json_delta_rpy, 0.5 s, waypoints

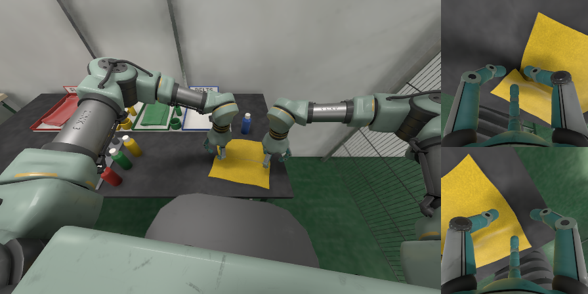R 467 -152 865, 0 -11 -99, -87 -50 5, 62, tips 0 -39 146, 34 20 146, -34 20 146. L 471 78 865, 0 11 -99, 87 -50 -5, 36, tips 0 27 145, 22 -13 145, -22 -13 145. Base. Head 8 52. Camera 101 10 1384, 61 9 -79, 14 -99 0

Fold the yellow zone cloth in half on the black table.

{"right": {"position": {"x": -0.2, "y": -0.3, "z": -26.0}, "rotation": {"roll": 0.2, "pitch": 0.0, "yaw": -0.2}, "thumb": {"thumb_x": 0.0, "thumb_y": -0.3, "thumb_z": 0.0}, "index": {"index_x": 0.1, "index_y": 0.0, "index_z": -0.1}, "middle": {"middle_x": -0.1, "middle_y": 0.0, "middle_z": -0.1}}, "left": {"position": {"x": 0.1, "y": -0.1, "z": -26.5}, "rotation": {"roll": -0.2, "pitch": 0.0, "yaw": -0.4}, "grip": 0.30, "thumb": {"thumb_x": 0.0, "thumb_y": 2.4, "thumb_z": 0.7}, "index": {"index_x": 3.7, "index_y": -2.2, "index_z": 1.1}, "middle": {"middle_x": -3.7, "middle_y": -2.2, "middle_z": 1.1}}}
